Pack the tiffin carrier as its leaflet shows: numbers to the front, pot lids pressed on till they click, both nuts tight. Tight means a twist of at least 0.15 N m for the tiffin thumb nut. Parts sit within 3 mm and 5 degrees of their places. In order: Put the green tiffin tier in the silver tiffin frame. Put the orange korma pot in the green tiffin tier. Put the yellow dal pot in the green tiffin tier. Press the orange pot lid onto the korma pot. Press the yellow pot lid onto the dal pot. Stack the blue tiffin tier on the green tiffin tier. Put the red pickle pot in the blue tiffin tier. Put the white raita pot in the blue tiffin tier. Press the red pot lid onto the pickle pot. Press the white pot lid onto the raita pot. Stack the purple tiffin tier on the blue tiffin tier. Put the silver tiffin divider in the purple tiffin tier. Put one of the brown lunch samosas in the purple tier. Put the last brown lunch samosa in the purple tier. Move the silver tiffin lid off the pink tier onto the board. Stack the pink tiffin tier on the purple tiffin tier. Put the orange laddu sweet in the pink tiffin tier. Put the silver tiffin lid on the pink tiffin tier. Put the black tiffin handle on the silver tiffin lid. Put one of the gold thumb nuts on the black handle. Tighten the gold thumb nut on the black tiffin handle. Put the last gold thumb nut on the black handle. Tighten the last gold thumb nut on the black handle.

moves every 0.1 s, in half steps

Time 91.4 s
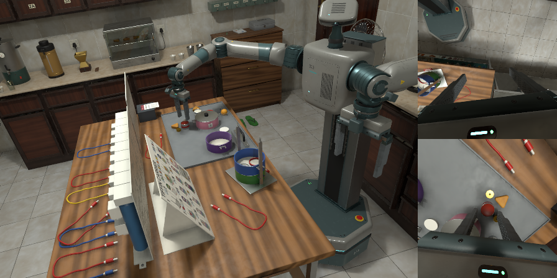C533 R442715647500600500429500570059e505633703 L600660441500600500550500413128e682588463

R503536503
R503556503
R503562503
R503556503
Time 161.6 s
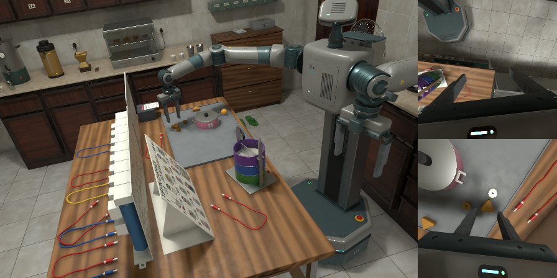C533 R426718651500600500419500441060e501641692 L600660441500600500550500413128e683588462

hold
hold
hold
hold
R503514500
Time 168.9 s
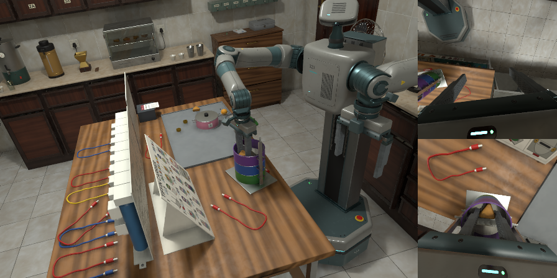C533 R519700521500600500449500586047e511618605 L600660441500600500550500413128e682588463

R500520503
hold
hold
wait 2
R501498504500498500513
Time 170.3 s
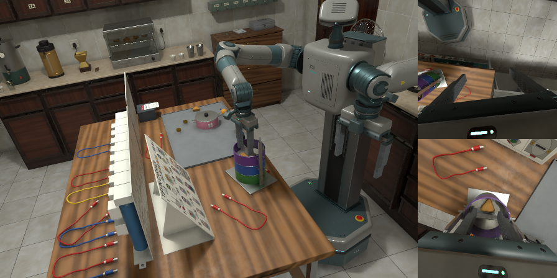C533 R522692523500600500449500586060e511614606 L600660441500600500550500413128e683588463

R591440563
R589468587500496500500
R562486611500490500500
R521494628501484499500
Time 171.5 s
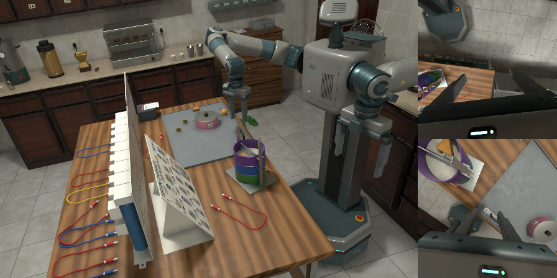C533 R517687579500600499425501566060e500608659 L600660441500600500550500413128e683588463

R436512636501474501500e506536639
R436518634501474501500e512540636
R436522634503474500500e518544631
R436526634503474500500e524546628
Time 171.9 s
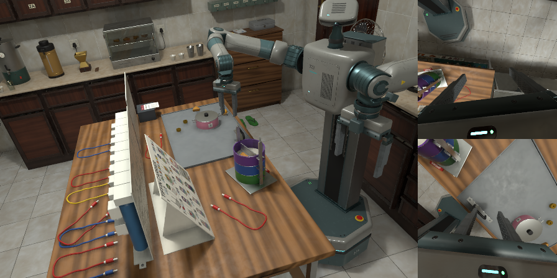C533 R506690600500600500416500554060e502614682 L600660441500600500550500413128e683588463

R437528632501474499500e531548627
R437530632500474500500e538548623
R437530632500474500500e544546618
R437530632501474501500
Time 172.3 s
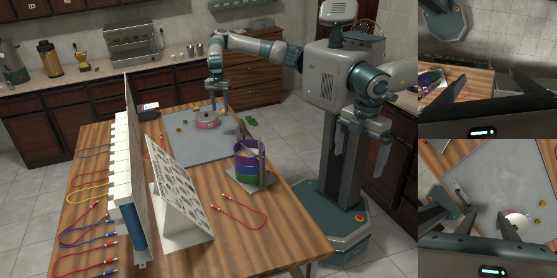C533 R496695621501600499409501541060e508622703 L600660441500600500550500413128e682588463

R437528632501476501500
R437528632501476501500
R437528632501476501500
R437530632501474501500
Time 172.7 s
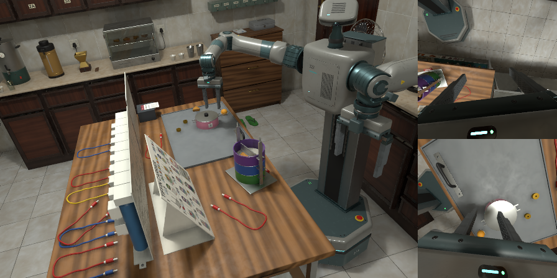C533 R486699639500600499405501530060e516630719 L600660441500600500550500413128e682588463

R437528632501474501500e550530565
R437530632501474501500
R437528632501474501500
R437528632501474501500
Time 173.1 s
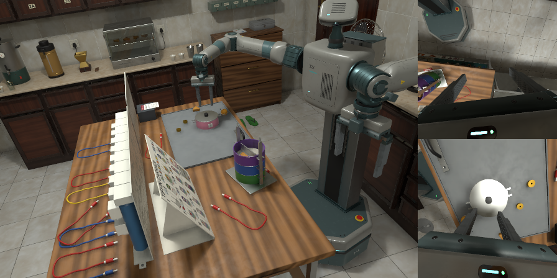C533 R476704660500600499401501516060e524635730 L600660441500600500550500413128e682588463

R437528632501474501500
R437528632501474501500
R439528631501474501500
R439530625501476501500
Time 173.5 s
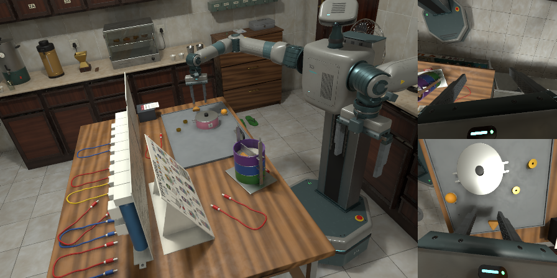C533 R464709683501600499400501500060e530639736 L600660441500600500550500413128e682588463

R443532618501478501500
R454534597501482501500
R469534567501486501500
R482526539
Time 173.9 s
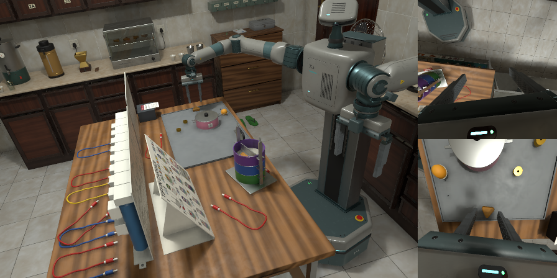C533 R457715698501600499401501490060e532641738 L600660441500600500550500413128e682588463

R492516518
hold
hold
hold
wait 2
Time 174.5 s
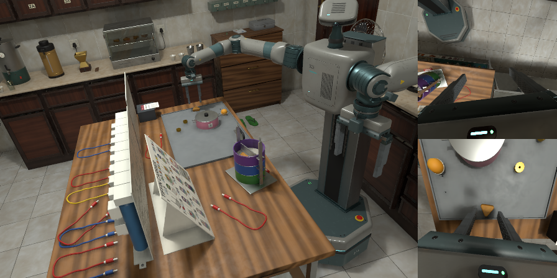C533 R456716699500600500401500489060e532641738 L600660441500600500550500413128e682588463

R503498497
R504498496
hold
hold
hold
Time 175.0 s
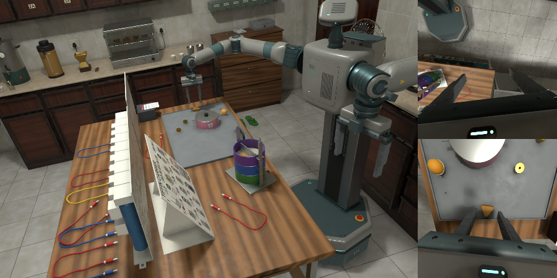C533 R456716699500600500401500489060e532641738 L600660441500600500550500413128e682588463

hold
R501514499
R501532499e493498493
R503550497e492502491
R501556499e490502490
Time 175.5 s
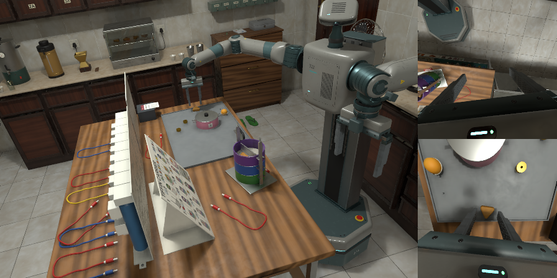C533 R456721699500600500401500489060e531641737 L600660441500600500550500413128e682588462

R503550500
R503538500
R503522500
hold
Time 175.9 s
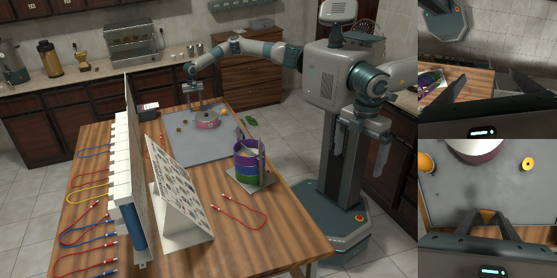C533 R456728699500600500401500489060e530642736 L600660441500600500550500413128e682588463

hold
hold
hold
R503498500500500500485
hold
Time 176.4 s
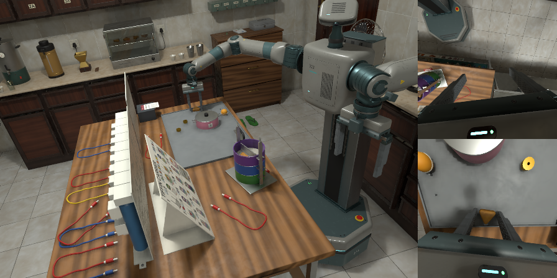C533 R456728699500600500401500489052e530642736 L600660441500600500550500413128e682588463

hold
hold
R506488495500502500500
R510472485500504500500
R524450467500508500500
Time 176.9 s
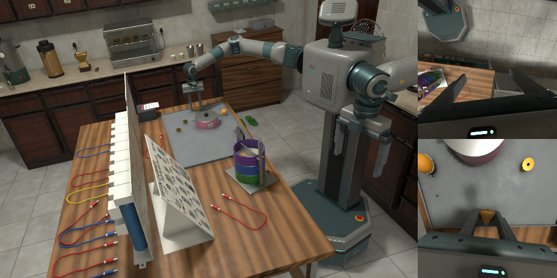C533 R457727698500600500400500490047e531642737 L600660441500600500550500413128e682588463

R539432445500512500500
R551420425500516500500
R560412412500518500500
R564410408500518500500
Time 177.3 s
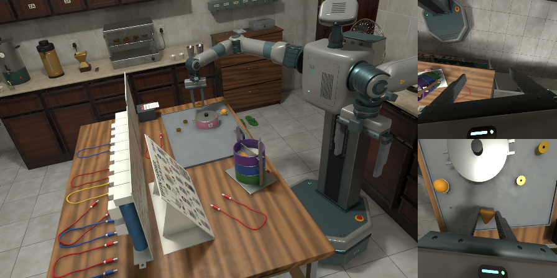C533 R462718689500600500400500496047e532641738 L600660441500600500550500413128e682588463

R567410405500520500500
R567412405500520500500
R569412403499520499500e477466475
R569414401500520497500e470464471
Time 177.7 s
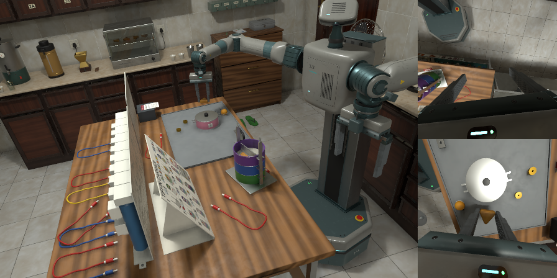C533 R472704674499600500400499507047e530638736 L600660441500600500550500413128e682588463

R570416399500522497500e463456460
R572424395500522497500
R575432392499522499500
R576442388499522499500
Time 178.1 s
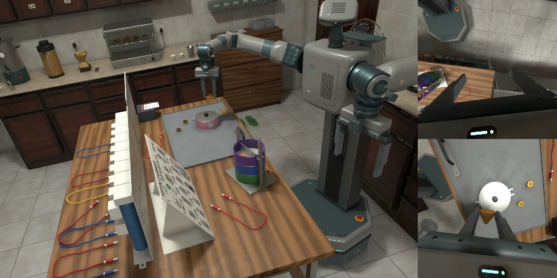C533 R485690656500600500402500521047e525631730 L600660441500600500550500413128e682588463

R579454385499524499500
R581468381499524499500e448450423
R582480380499524499500
R579490377499526499500
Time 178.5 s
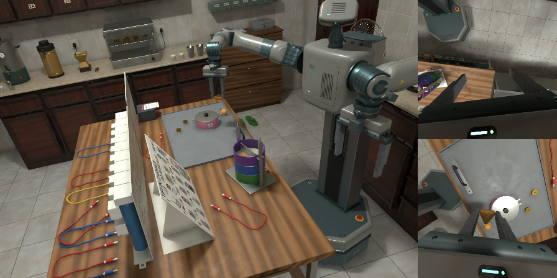C533 R495684639499600500405499532047e517624719 L600660441500600500550500413128e682588463

R577496374499526499500
R571498371499526499500e443452380
R563500368499526499500e448448368
R557498365499526499500
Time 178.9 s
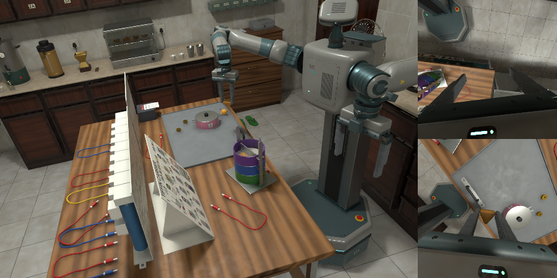C533 R508683617500600501412499547047e508616701 L600660441500600500550500413128e682588463

R550500363499524499500
R543500361499524499500
R539500360497524500500
R535498358497526500500e483470347
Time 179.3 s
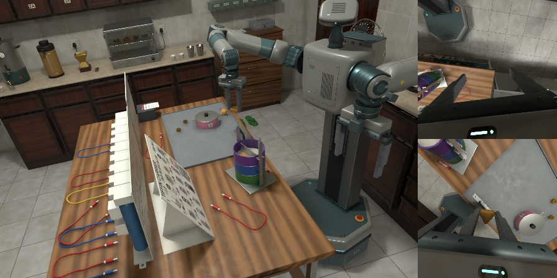C533 R515683594500600501419500558047e502610678 L600660441500600500550500413128e682588463

R535498358499526501500
R533498360499526501500
R533498360499524501500
R532498361497524500500
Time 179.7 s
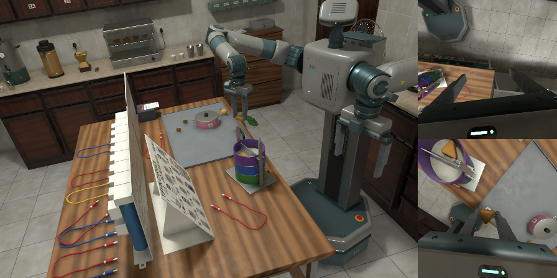C533 R521683571500600501428499569047e501605653 L600660441500600500550500413128e682588463

R531498360497524500500
R532500361497526500500e528494357
R533502360499526501500
R532504364499524501500
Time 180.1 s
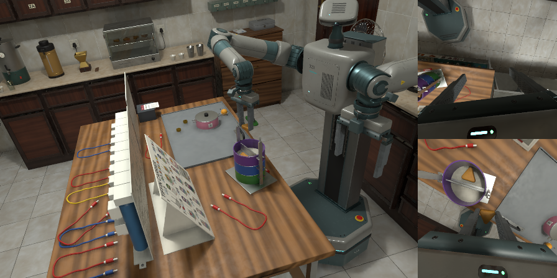C533 R525683551501600501437500578047e505604630 L600660441500600500550500413128e682588463

R530506374499522501500
R524512396497518500500
R517516427497514500500
R510518458
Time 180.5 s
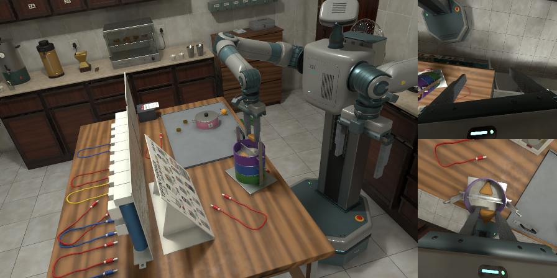C533 R530685530501600501447499585047e511606612 L600660441500600500550500413128e682588463

hold
hold
hold
R501498501499500501500
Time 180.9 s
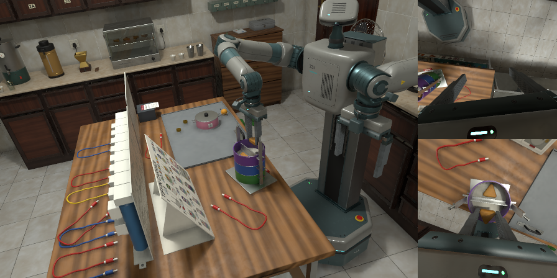C533 R530687527500600500449500586047e512607610 L600660441500600500550500413128e682588463

hold
R500498503
hold
hold
R500498506
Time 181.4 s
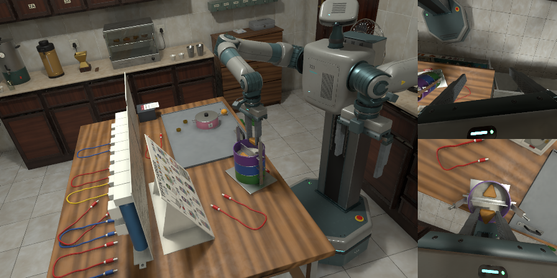C533 R530687527500600500449500586047e512607610 L600660441500600500550500413128e682588463

R498498507
hold
hold
hold
hold
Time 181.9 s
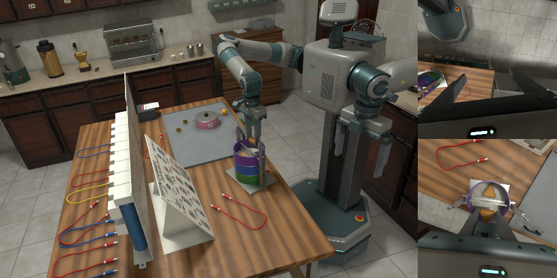C533 R530687528500600500449500586047e512607610 L600660441500600500550500413128e682588463

R501510501
R501522501
R501540504
R501550504
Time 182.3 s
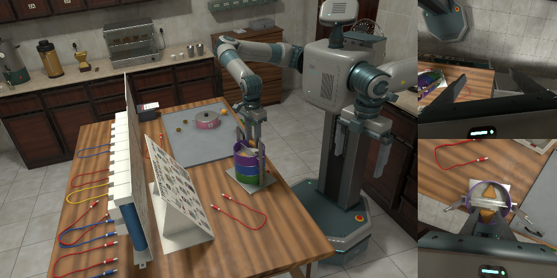C533 R530690528500600500449500586047e511609610 L600660441500600500550500413128e682588463

R501554504
R500552503
R501544501
R503534503
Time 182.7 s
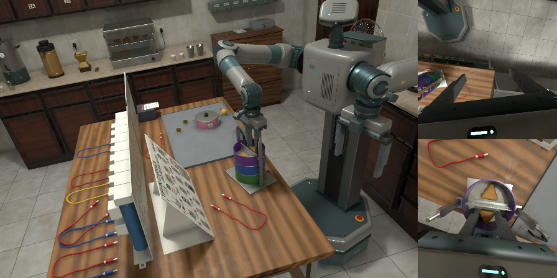C533 R530700528500600500449500586047e510613609 L600660441500600500550500413128e682588463

R501520501
hold
hold
hold
hold
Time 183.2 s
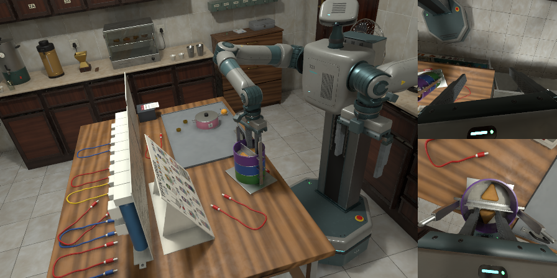C533 R530702528500600500449500586047e510615609 L600660441500600500550500413128e682588463

R501498504500500500507
hold
hold
hold
R500482503
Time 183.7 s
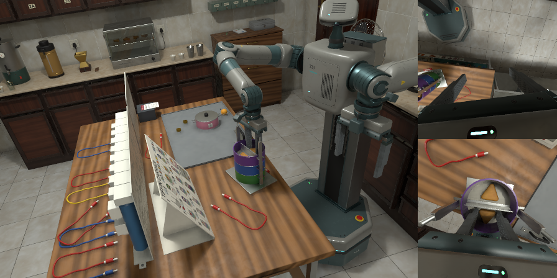C533 R530702528500600500449500586054e510615609 L600660441500600500550500413128e682588463

R501456504
R511426509
R528404518e515440513
R535410544
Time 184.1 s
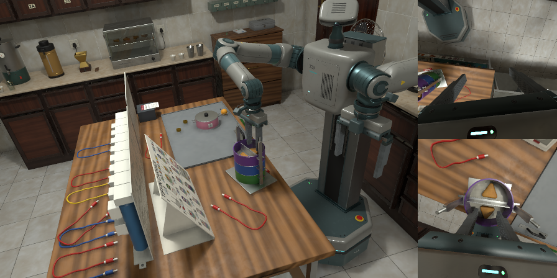C533 R531695528500600500449500586054e511610610 L600660441500600500550500413128e682588463

R527438579
R504468611
R477488628
R454496633
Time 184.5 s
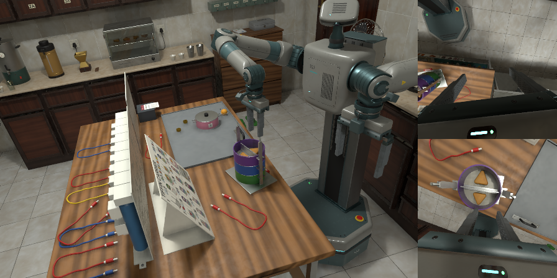C533 R534685540499600500449500586054e508602623 L600660441500600500550500413128e682588463

R441500634
R437502632
R436504631e477512634
R433506631e484516632
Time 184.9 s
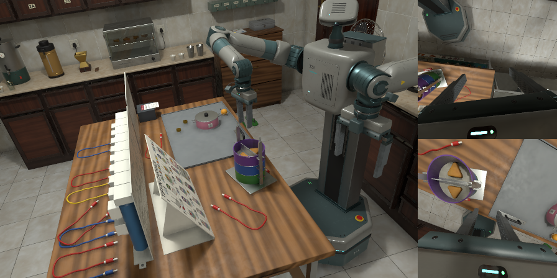C533 R525685561500600499449501586054e502604645 L600660441500600500550500413128e682588463

R433510631e490520633
R432514629e494530631
R433516631e501532630
R432520629e507536630
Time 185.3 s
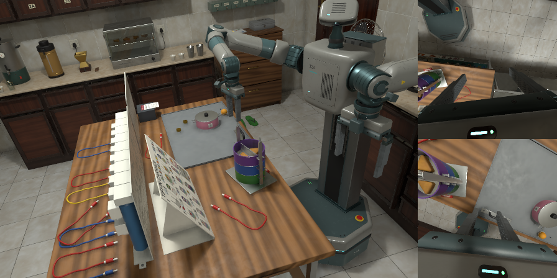C533 R514687581500600499449500586054e501608668 L600660441500600500550500413128e683588463

R433522628e512538628
R434524629e518540622
R434526629e524542620
R433526628e530540614
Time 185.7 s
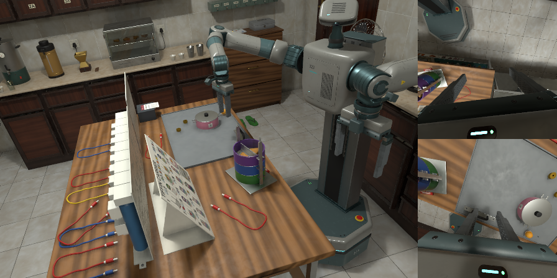C533 R501691604500600500449501586054e504614689 L600660441500600500550500413128e683588463

R433526628
R433526628501502501500
R436526628
R436526628
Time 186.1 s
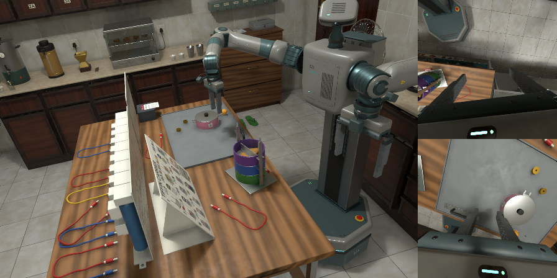C533 R490695624500600500449501586054e510621707 L600660441500600500550500413128e682588463

R435526626
R436528622e541534571
R441530612
R453532593
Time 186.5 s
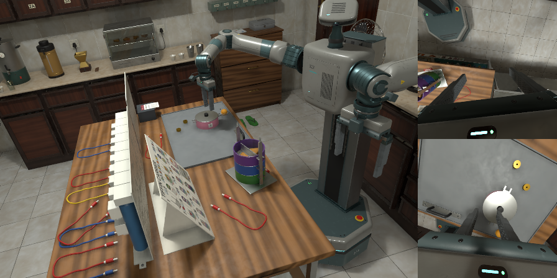C533 R480700643500600500450501586054e517627720 L600660441500600500550500413128e682588463

R466532567
R480524540
R491514519
hold
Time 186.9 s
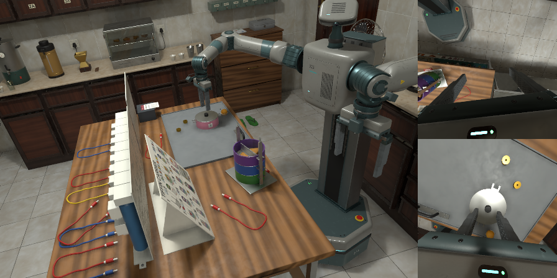C533 R475705652500600500450500586054e520631724 L600660441500600500550500413128e682588463

hold
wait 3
R503498500
R504498499
hold
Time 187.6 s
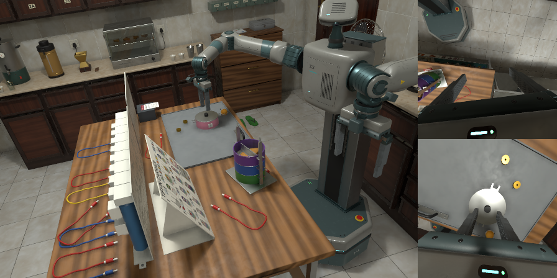C533 R475705652500600500450500586054e520631724 L600660441500600500550500413128e682588463

hold
hold
R500516500500500500484
R500532500
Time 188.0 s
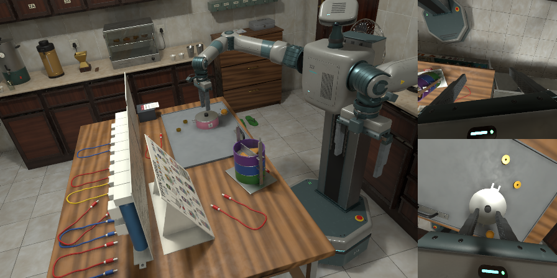C533 R475705652500600500450500586038e520631724 L600660441500600500550500413128e682588463

R500548500
R501554501
R501550501
R501538501
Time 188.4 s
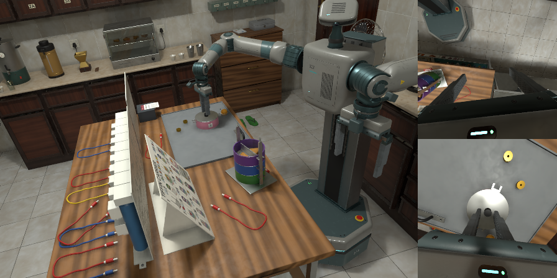C533 R475712652500600500450500586038e519633723 L600660441500600500550500413128e682588463

R501522501
R501510501
hold
hold
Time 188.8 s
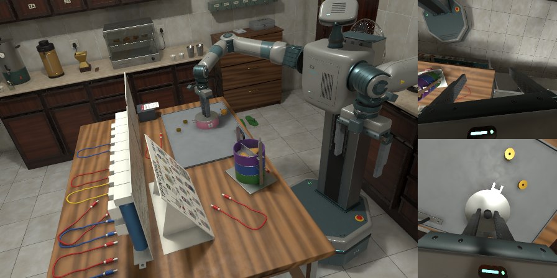C533 R475717652500600500450500586038e519634723 L600660441500600500550500413128e682588463

hold
R503498500500500500462
hold
hold
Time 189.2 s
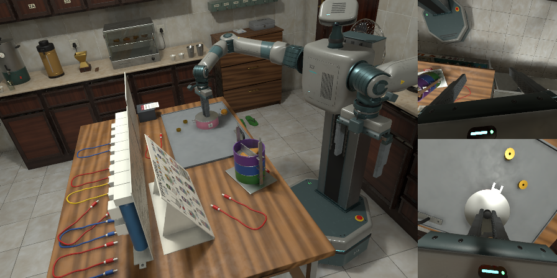C533 R475717652500600500450500586023e519634723 L600660441500600500550500413128e682588463

hold
R501494499
R500480489
R500460470
R499442441e469464452
